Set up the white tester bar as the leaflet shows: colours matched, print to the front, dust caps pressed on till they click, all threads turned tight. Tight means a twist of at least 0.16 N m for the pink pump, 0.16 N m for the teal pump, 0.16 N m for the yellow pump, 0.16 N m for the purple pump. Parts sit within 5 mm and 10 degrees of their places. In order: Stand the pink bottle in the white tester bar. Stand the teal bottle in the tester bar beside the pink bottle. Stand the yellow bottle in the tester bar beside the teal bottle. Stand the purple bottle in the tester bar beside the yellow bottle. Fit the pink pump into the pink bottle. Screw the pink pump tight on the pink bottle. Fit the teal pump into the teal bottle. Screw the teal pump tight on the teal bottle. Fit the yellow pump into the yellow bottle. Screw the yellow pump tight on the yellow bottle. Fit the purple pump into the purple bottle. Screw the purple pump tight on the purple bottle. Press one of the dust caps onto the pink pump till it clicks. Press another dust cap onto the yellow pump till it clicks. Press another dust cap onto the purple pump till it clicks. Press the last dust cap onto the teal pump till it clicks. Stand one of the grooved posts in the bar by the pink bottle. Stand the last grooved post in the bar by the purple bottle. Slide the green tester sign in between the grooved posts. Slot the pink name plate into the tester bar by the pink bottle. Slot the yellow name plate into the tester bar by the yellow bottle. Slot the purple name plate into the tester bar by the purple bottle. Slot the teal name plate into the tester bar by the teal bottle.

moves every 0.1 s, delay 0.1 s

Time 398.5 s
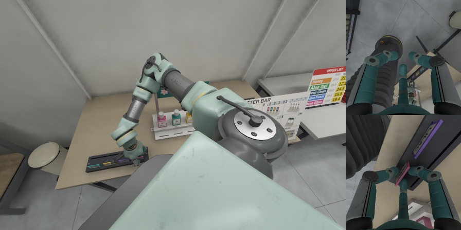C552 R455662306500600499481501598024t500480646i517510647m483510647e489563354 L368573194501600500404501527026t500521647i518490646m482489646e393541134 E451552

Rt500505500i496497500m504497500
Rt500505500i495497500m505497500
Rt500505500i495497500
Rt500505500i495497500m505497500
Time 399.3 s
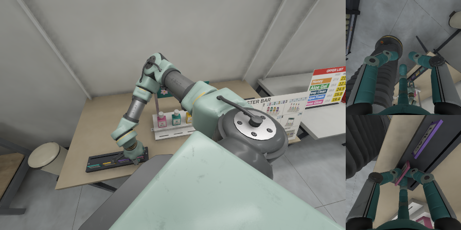C552 R455662306500600499481501598006t500487647i508505647m492505647e489563354 L368573194501600500404501527026t500521647i518490646m482489646e393541134 E451552

Rt500519491i480488487m518489487
Rt500523486i475484479m524485480
R502498500t500522487i477484481m523485481
R502493500t500521487
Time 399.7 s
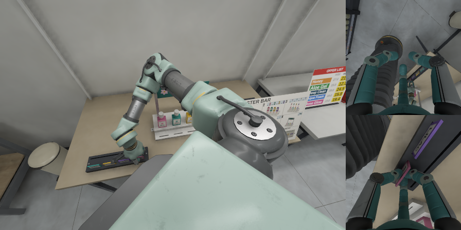C552 R455662306500600499481501598000t500490646i505504646m495504646e489563354 L368573194501600500404501527026t500521647i518490646m482489646e393541134 E451552

R501487501
R501478501
R503472502
R506472505
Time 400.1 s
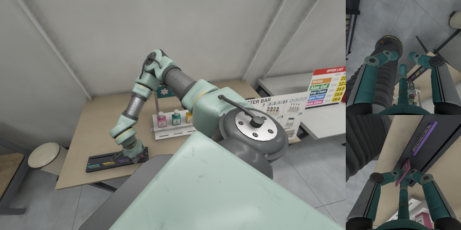C552 R455657307500600499481501598000t500490646i505504646m495504646e490560354 L368573194501600500404501527026t500521647i518490646m482489646e393541134 E451552

R509477508
R512484512
R516489516m522484482
R522494524
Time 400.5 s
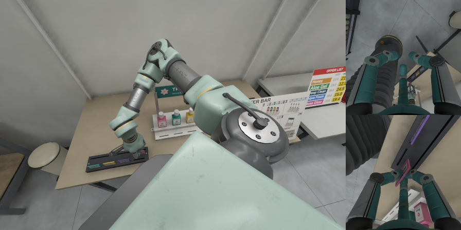C552 R458649310500600499481501598000t500490646i505504646m495504646e494553357 L368573194501600500404501527026t500521647i518490646m482489646e393541134 E451552

R529497531
R537498540i479483482e557501517
R543499546e573507518
R546499549e578510513
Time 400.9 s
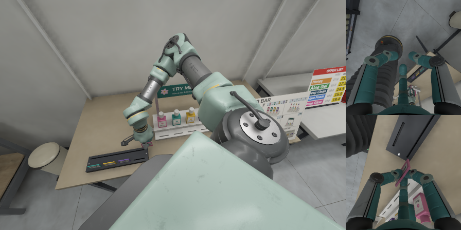C552 R469648322500600499481501598000t500490646i505504646m495504646e508551362 L368574194501600500404501527026t500521647i518490646m482489646e393541134 E451552

R545499548501500500500e574505507
R537500540e559508501
R528502530m521483482e545506499
R518510519
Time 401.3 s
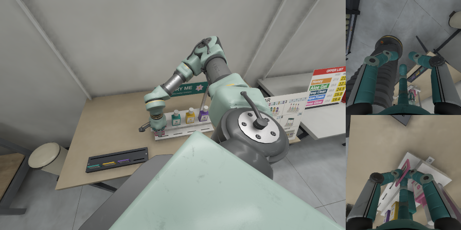C552 R483649338500600499481500598000t500490646i505504646m495504646e536554366 L368574194500600500404501527026t500521647i518490646m482489646e392541134 E451552

R509516510
R504521504
R502519501
R501512500
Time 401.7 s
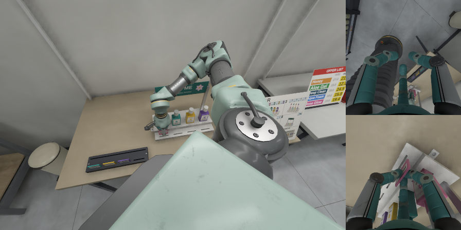C552 R487655343500600500481501598000t500490646i505504646m495504646e542557365 L367574194501600500404501527026t500521647i518490646m482489646e393541134 E451552

hold
R501500499
hold
Rt500522486i480483482m520483482
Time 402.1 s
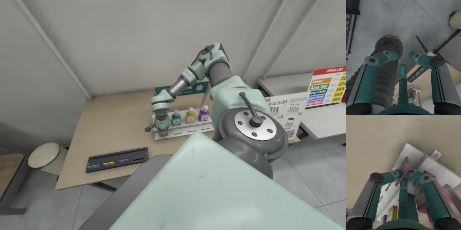C552 R487657343500600500481500598000t500490646i505504646m495504646e541559365 L368574194501600500404501527026t500521647i518490646m482489646e393541134 E451552

hold
R501501498
R501503498499500501500
R501505498
R501506499
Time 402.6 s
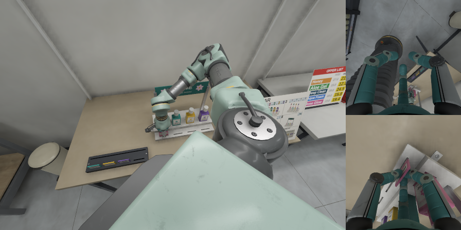C552 R487658342500600499481501598000t500490646i505504646m495504646e541560365 L368574194501600500404501527026t500521647i518490646m482489646e393541134 E451552

R501507499
R501507500
R501507500i481482483m519483483
R501506499
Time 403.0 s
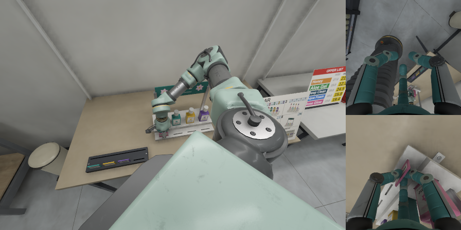C552 R487661342499600499481501598000t500490646i505504646m495504646e541561365 L368574194501600500404501527026t500521647i518490646m482489646e393541134 E451552

R501504499
hold
hold
hold
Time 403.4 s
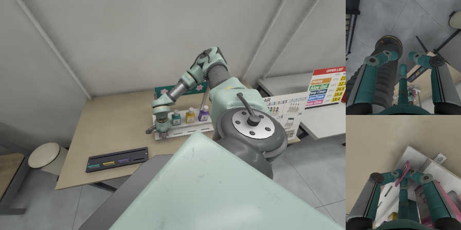C552 R487662342499600499481501598000t500490646i505504646m495504646e540562365 L368574194500600500404501527026t500521647i518490646m482489646e393541134 E451552

Rt500517490i485488488m515488488
Rt500506497i495495497m505495497
Rt500499500i501500500m499500500
Rt500498500i502501500m498501500
Rt500497500i503501500m497501500
Rt500497500i503502500m497502500
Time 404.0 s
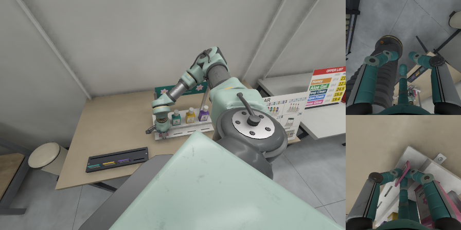C552 R487663342499600499481501598004t500487647i507505646m493505646e540562365 L367574194501600500404501527026t500521647i518490646m482489646e393541134 E451552

Rt500494500i508504500m492504500
Rt500496500
Rt500498500
hold
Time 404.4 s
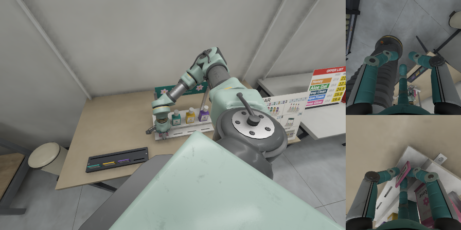C552 R487663342499600499481501598017t500482647i513508646m487508646e540563365 L368574194501600500404501527026t500521647i518490646m482489646e393541134 E451552

hold
hold
hold
E507499
E524495
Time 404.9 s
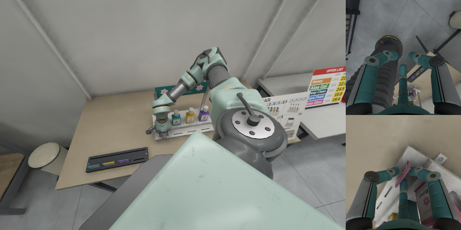C552 R487663342499600499481501598021t500482647i516509646m484509646e540563365 L368574194501600500404501527026t500521647i518490646m482489646e393541134 E451552

E542491
E546490
hold
hold
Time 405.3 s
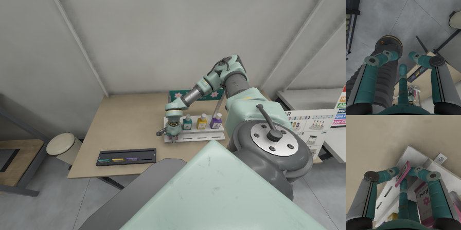C550 R504663342499600499496501600021t500482647i516509646m484509646e560563357 L364574214500600500409501541026t500521647i518490646m482489646e379542151 E459550

hold
hold
hold
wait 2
R501493499t500498500i502501501m498501501
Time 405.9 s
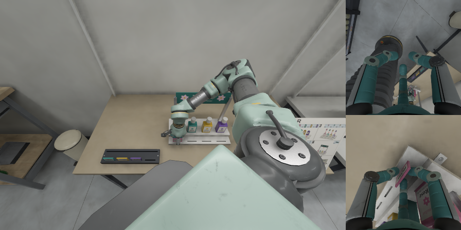C550 R508664342499600499500501600021t500482647i516509646m484509646e565563355 L363574219500600499410501544026t500521647i518490646m482489646e377542155 E462549

R501485499
R500473499t500499500
R499465498
R495465497
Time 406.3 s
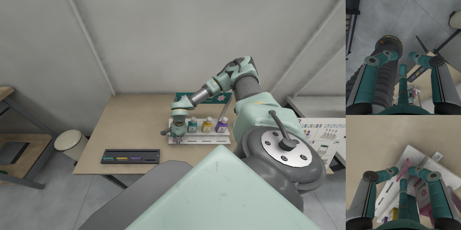C550 R508657342499600499500501600024t500480647i517510647m483510647e566561355 L363574219500600499410501544026t500521647i518490646m482489646e377542155 E462549

R491469496
R484476494
R478481491
R470488488
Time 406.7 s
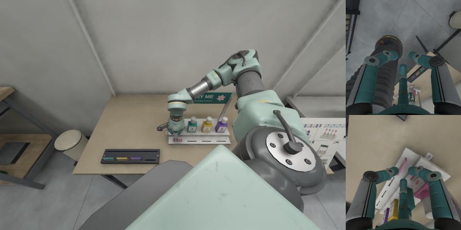C550 R504647340499600499500501600024t500480647i517510647m483510647e566555355 L363574219500600500410501544026t500521647i518490646m482489646e376542156 E462549

R461493484
R450496480
R441498476
R436499474e425505500
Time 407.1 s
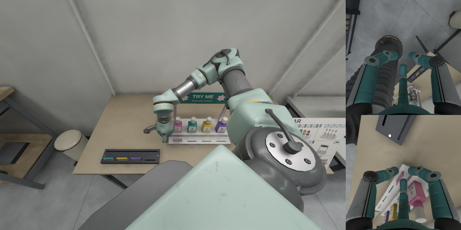C550 R488644334499600499500501600024t500480647i517510647m483510647e551555358 L363574219500600499410501544026t500521647i518490646m482489646e377542155 E462549

R434499474500500500500
R435499474
R435499474501500500500
R436499474
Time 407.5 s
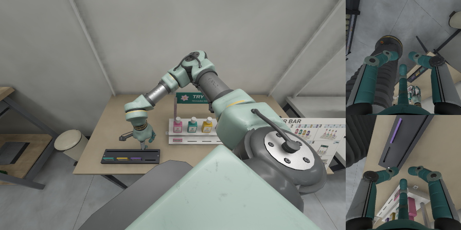C550 R464645325500600499500501600024t500480647i517510647m483510647e524557357 L363575219500600499410501544026t500521647i518490646m482489646e377542155 E462549

R436498474
R442498477
R451500480
R468508487
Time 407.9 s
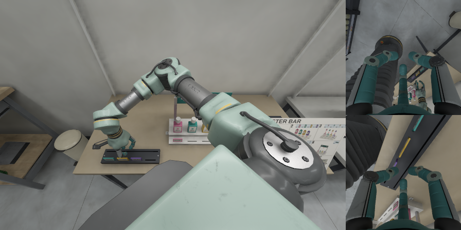C550 R440645316501600500500500600024t500480647i517510647m483510647e500559348 L363575219500600499410501544026t500521647i518490646m482489646e377542155 E462549

R482516492
R494521498
R499520500
R502513500
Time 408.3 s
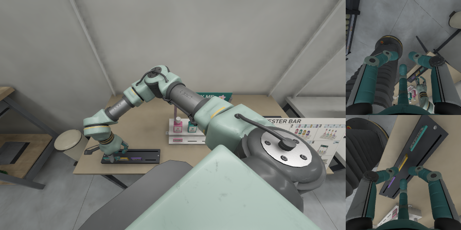C550 R433651313500600500500500600024t500480647i517510647m483510647e491563343 L364575219500600500410501544026t500521647i518490646m482489646e377542156 E462549

hold
hold
hold
R502499500
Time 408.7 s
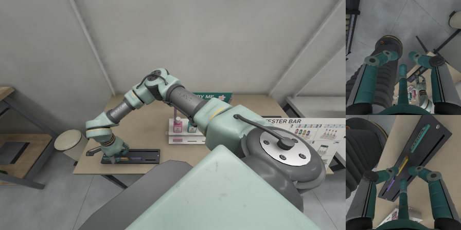C550 R433653313500600500500500600024t500480647i517510647m483510647e491566342 L364575219500600500410501544026t500521647i518490646m482489646e377542156 E462549

hold
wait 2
R502499501
hold
hold
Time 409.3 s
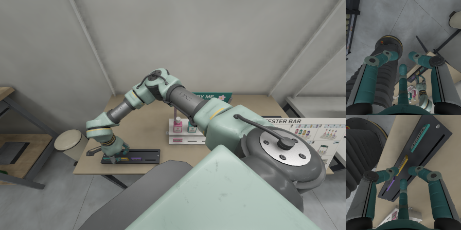C550 R433653313500600500500500600024t500480647i517510647m483510647e491566342 L364575219500600500410501544026t500521647i518490646m482489646e377542156 E462549

hold
R502505499
R502511498
R502518498
R501521499
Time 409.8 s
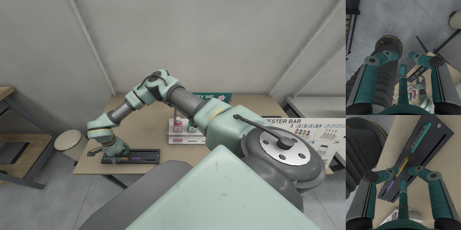C550 R434655313500600500500500600024t500480647i517510647m483510647e491567342 L364575219500600500410501544026t500521647i518490646m482489646e377542156 E462549

R502519499
R501513500
R502506500
hold
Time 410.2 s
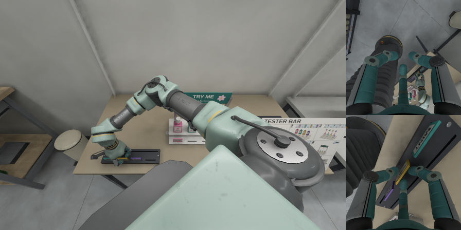C550 R434663313500600500500500600024t500480647i517510647m483510647e491572340 L364575219500600500410501544026t500521647i518490646m482489646e377542156 E462549

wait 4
R501498499
hold
hold
Rt500505500i495497500m505497500
R501499500
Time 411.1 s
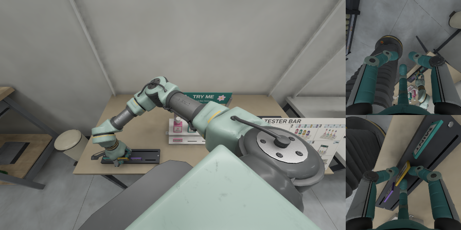C550 R433663313500600500500500600024t500480647i517510647m483510647e491573340 L364575219500600500410501544026t500521647i518490646m482489646e377542156 E462549

Rt500505500i495497500m505497500
Rt500505499i495497499m506497499
Rt500505500i495497500m505497500
Rt500505500i495497500m505497500
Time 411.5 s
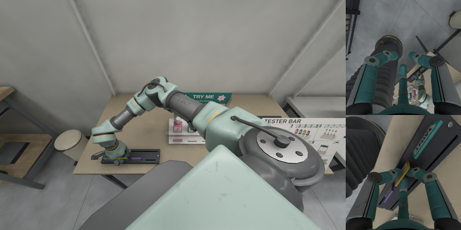C550 R433663313500600500500500600011t500487647i512507647m488507647e491573340 L364575219500600500410501544026t500521647i518490646m482489646e377542156 E462549

Rt500499500i497498500m505497500
Rt500501499i498498499m504497499
Rt500510495i489493493m510493493
Rt500519490i481488486m518488486
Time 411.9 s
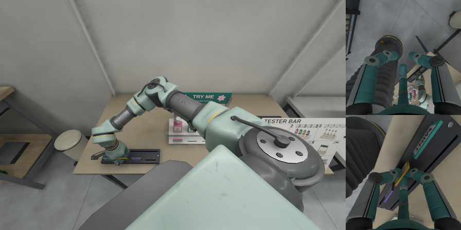C550 R433663313500600500500500600005t500487647i508505647m493505648e491573340 L364575219500600500410501544026t500521647i518490646m482489646e377542156 E462549

Rt500523486i475485479m524485479
Rt500521487
R501495500
R501490500
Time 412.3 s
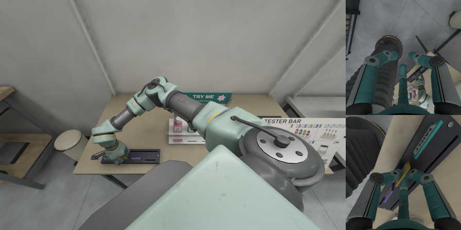C550 R433663313500600500500500600000t500490646i506504645m495504646e491573340 L364575219500600500410501544026t500521647i518490646m482489646e377542156 E462549

R502481500
R505470500
R511466502
R518470504
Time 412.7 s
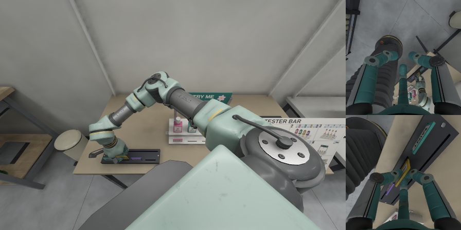C550 R434656313500600500500500600000t500490646i506504645m495504646e491569342 L364575219501600500410501544026t500521647i518490646m482489646e377542156 E462549

R530481507
R542490509
R554496513e544497522
R564498515
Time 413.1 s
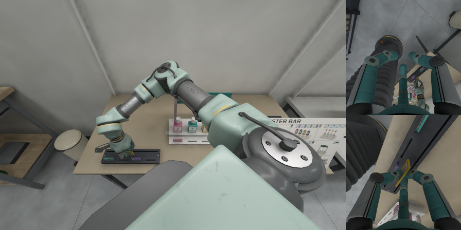C550 R446649316500600500500500600000t500490646i506504645m495504646e499562348 L364575219501600500410501544026t500521647i518490646m482489646e377542156 E462549

R570499517
R573499517
R573499516
R572499516
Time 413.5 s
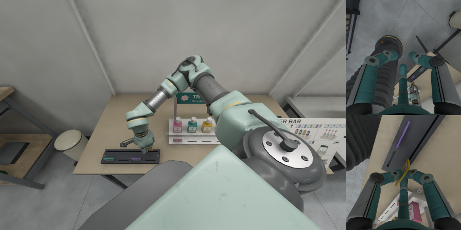C550 R471649322499600500500500600000t500490646i506504645m495504646e521560356 L363575219500600500410501544026t500521647i518490646m482489646e377542155 E462549

R572499516
R572499517
R572499517
R572499517e580496484
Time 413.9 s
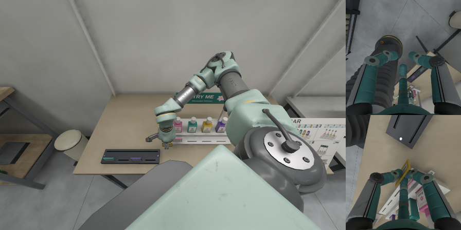C550 R497649328499600500500500600000t500490646i506504645m495504646e548558358 L363575219501600500410501544026t500521647i518490646m482489646e377542155 E462549

R572500517e585498476
R572499517e586502466
R572500517e582502458
R572499516e576501451
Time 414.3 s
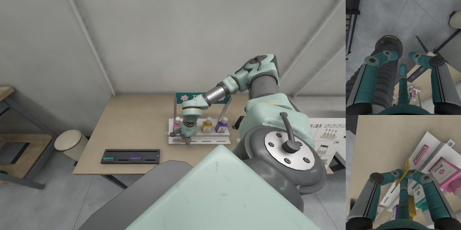C550 R523649335499600500500500600000t500490646i506504645m495504646e580557350 L363575219501600500410501544026t500521647i518490646m482489646e377542155 E462549

R569499516e565498450
R562499514
R548504512
R530511507
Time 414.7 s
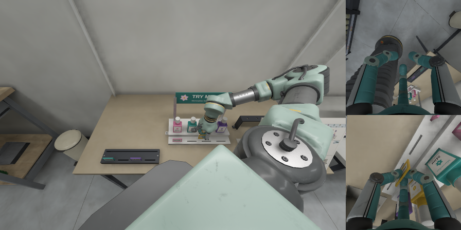C550 R547649341499600500500500600000t500490646i505504645m495504646e606556331 L363574219500600500410501544026t500521647i518490646m482489646e376542156 E462549

R515519504
R506522501
R501518500
hold
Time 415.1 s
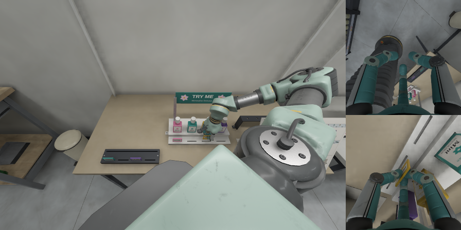C550 R553656343500600500500500600000t500490646i505504645m495504646e609556328 L363574219500600499410501544026t500521647i518490646m482489646e376542156 E462549

hold
hold
R501499499
hold
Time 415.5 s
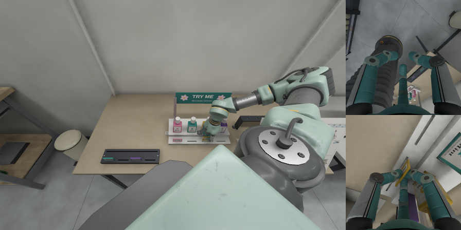C550 R553658343500600500500500600000t500490646i505504645m495504646e608557329 L363574219500600499410501544026t500521647i518490646m482489646e376542156 E462549

R500501499
R500503499498500499500
R500505498
R501506499
